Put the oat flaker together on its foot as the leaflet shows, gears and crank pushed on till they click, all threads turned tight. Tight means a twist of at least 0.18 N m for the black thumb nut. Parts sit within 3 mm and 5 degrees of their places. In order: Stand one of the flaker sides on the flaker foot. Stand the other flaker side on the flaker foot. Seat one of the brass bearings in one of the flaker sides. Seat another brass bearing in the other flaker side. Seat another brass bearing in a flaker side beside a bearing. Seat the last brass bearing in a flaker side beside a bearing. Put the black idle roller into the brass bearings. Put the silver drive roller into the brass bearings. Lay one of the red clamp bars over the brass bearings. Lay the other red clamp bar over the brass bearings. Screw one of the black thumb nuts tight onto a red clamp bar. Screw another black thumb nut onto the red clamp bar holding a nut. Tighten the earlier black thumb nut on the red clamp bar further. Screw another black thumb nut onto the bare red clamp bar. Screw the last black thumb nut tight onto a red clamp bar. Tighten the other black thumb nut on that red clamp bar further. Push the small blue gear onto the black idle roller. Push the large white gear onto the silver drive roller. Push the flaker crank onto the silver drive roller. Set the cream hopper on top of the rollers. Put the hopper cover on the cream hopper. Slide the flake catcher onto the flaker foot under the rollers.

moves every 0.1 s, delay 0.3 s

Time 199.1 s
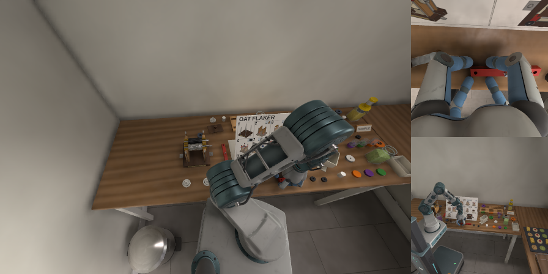C555 R600686316500600500579500439043t500469657i531500657m500531657r469500657e560563301 E510555

Rt500506498i490500497m500491497r509500497
Rt500516491i473500484m500474485r526500485
Rt500526482i459500469m500459470r541500470
Rt500528481i457500466m500458467r542500467
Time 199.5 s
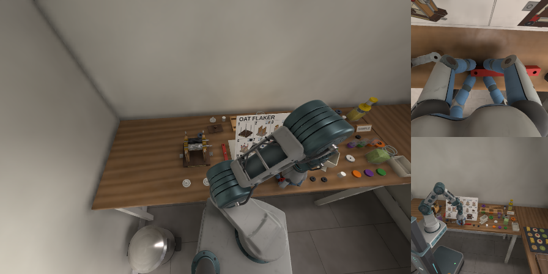C555 R600686316500600500579500439028t500477658i524500658m500524658r476500658e559563301 E510555

Rm500458467r542500468
hold
hold
R500496500
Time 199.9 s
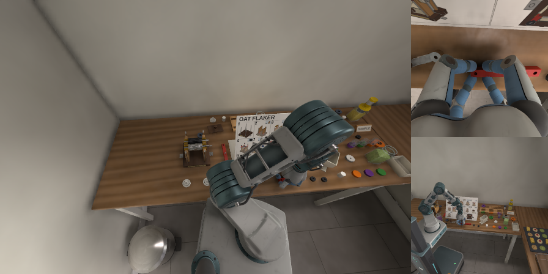C555 R599687315500600500579500439023t500479655i521500656m500521656r479500656e560563301 E510555

R499491500500499500500
R493485500500497500500
R485479501500494500500
R472477501500489500500
R463476501500485500500
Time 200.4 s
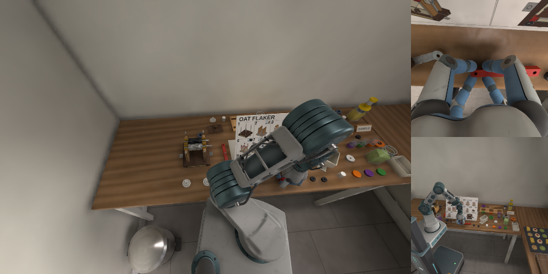C555 R599684315500600500580500440023t500479655i521500656m500521656r479500656e558562301 E510555

R456477501500483500500
R454477501500481500500
R454478501500481500500
R454478501500481500500
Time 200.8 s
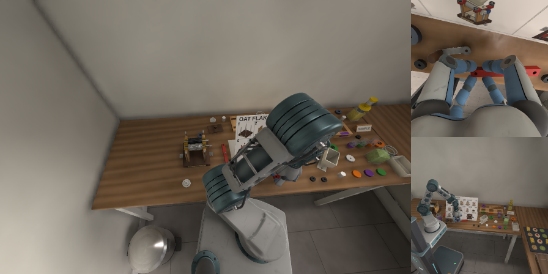C555 R586674316501600500589500454023t500479655i521500656m500521656r479500656e546555297 E510555

R454477502500481501500
R454477502500482501500t500526484
R454478502500482500500
R453478501500481500500
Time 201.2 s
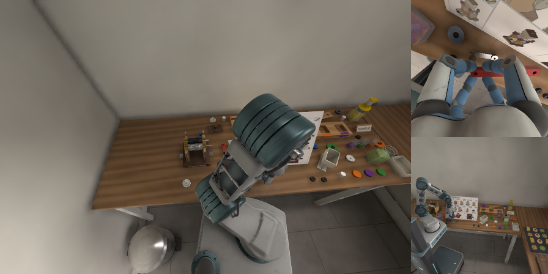C555 R566665316501600501598499481023t500479655i521500656m500521656r479500656e527548288 E510555

R454477501500481501500
R454477502500481501500
R454477502500482500500e488500463
R454478502500482500500e494500466
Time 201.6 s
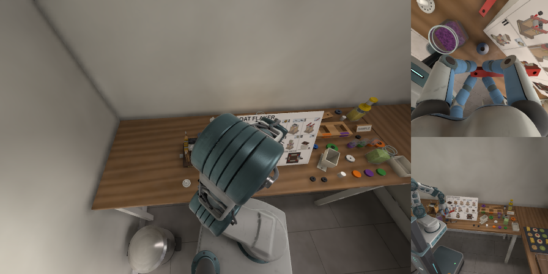C555 R546655317501600501600499509023t500479655i521500656m500521656r479500656e510545275 E510555

R456480506500481500500e498501477
R458484514500481501500
R460490524500481501500
R463495531500481500500
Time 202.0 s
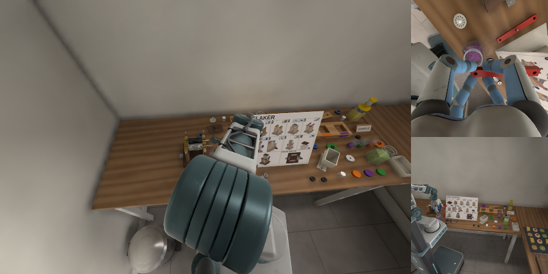C555 R527645318501600501593498536023t500479655i521500656m500521656r479500656e504545260 E510555

R465499537500482500500
R467501538500482501500
R473505532501485501500
R480509525501488500500
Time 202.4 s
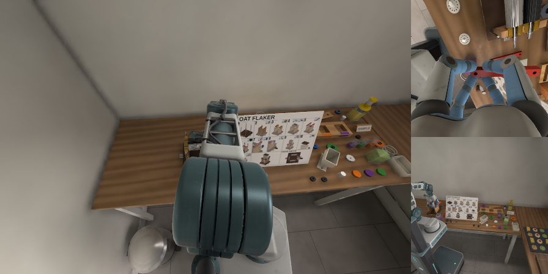C555 R510642328501600501580498561023t500479655i521500656m500521656r479500656e504545261 E510555

R488510515501493500500
R495508507
R500505501
hold
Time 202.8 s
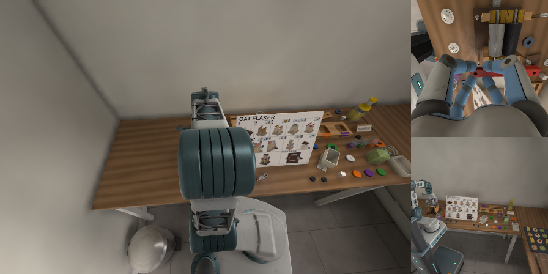C555 R499644340501600501566499576023t500479655i521500656m500521656r479500656e503547274 E510555

hold
Rt500525485i458500466m500458466r542500467
hold
R501503500501499501500
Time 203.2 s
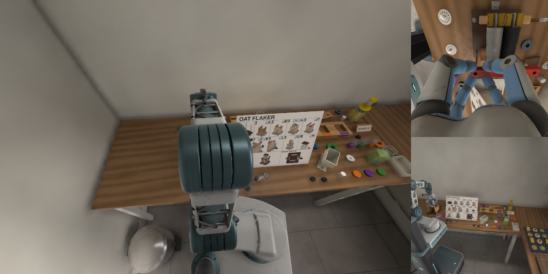C555 R498646341501600501565498576023t500479655i521500656m500521656r479500656e503547276 E510555

R501507501
R501506500
R501505500
R500504500
R500504500
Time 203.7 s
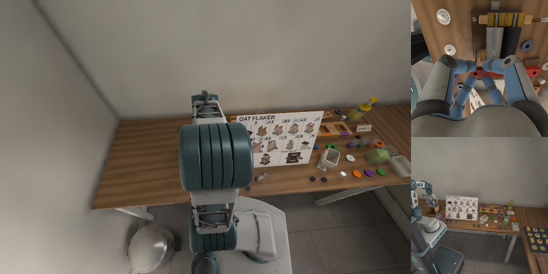C555 R499648341500600502564498576023t500479655i521500656m500521656r479500656e503547276 E510555

hold
hold
hold
R500504500
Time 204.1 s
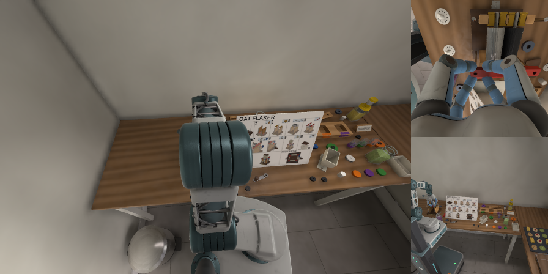C555 R499650341500600502564498576023t500479655i521500656m500521656r479500656e503548277 E510555

R500509500
R500512500
R501511500
R501506500
R500502500
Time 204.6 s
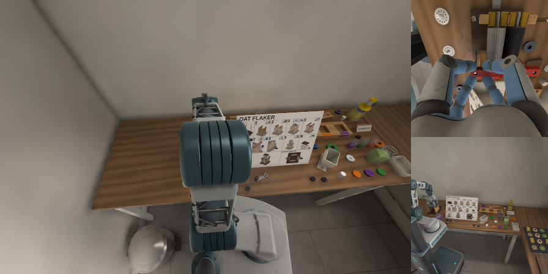C555 R499652341500600502564498576023t500479655i521500656m500521656r479500656e503548278 E510555

R500500501501500499500
hold
hold
Rt500522487i461500470m500461470r539500471
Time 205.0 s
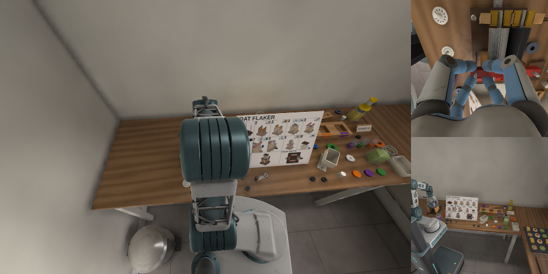C555 R499655341500600502564498576023t500479655i521500656m500521656r479500656e503549280 E510555

Rt500510495i480500489m500480489r519500489
Rt500499500i501500500m500501500r499500500
Rt500498500i503500500m500503500r497500500
R500501501t500496500i504500500m500504500r496500500
Rt500491501i511500501m500508500r492500500
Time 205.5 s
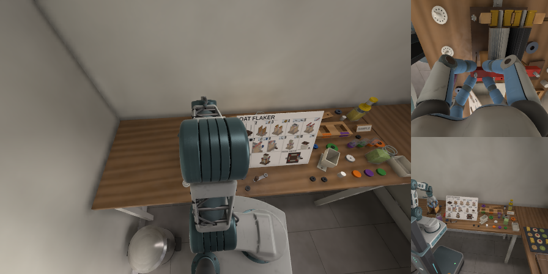C555 R499655341501600503564497577024t500479655i521500656m500522656r478500656e502549280 E510555

Rt500489502i514500502m500509501r491500501
Rt500493502i515500503m500508501
Ri516500503m500503500r497500501
Ri517500504m500501500
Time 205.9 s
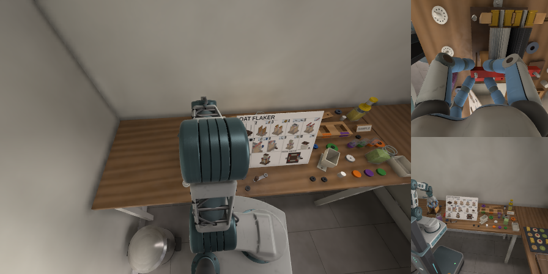C555 R499655341501600503564497577038t500471656i523500655m500529657r471500656e502548280 E510555

R499501501i519500504
R499500500i519500505
R499500499i520500505
R499499499i520500505
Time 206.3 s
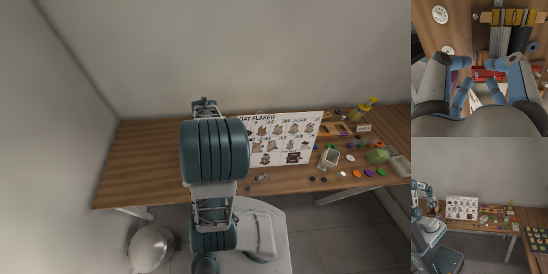C555 R499655340501600503564498576048t500467657i527500654m500534657r467500657e502548280 E510555

R499498499i519500505
R499498500i518500505
hold
hold
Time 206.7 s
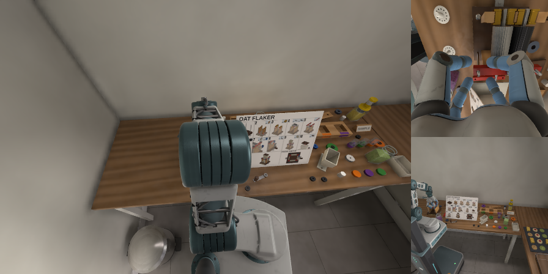C555 R499654339501600503564497576048t500467657i533500656m500534657r467500657e502548278 E510555

Ri513500503
Rt500502500i509500502m500498500r502500500
R499500502t500503499i498500500m500496499r505500499
R499498502t500509497i486500495m500487495r514500495
R499494501t500515494i476500490m500478491r522500490
R500489499t500498501i499500500m500502501r497500501
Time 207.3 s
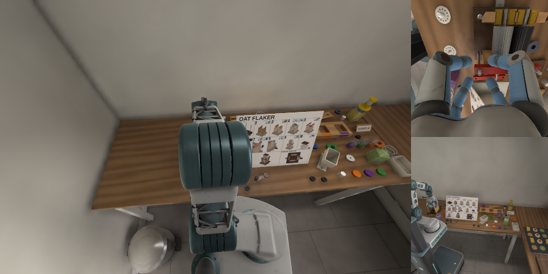C555 R499653339501600503564497576046t500468657i536500658m500533657r467500657e502548277 E510555

R502484502
R504479506
R507471513
R511462520i502500501m500503501
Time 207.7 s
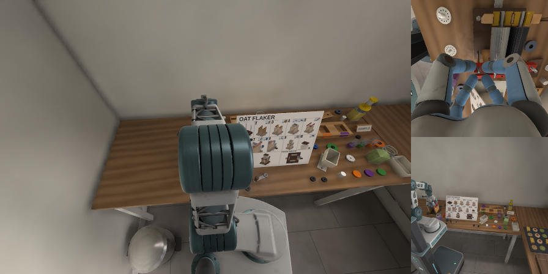C555 R499650339501600503564497576028t500475655i523500654m500522654r479500654e503547276 E510555

R513457525
R514456526499499500500
R513464525499496500500
R511477523499493500500
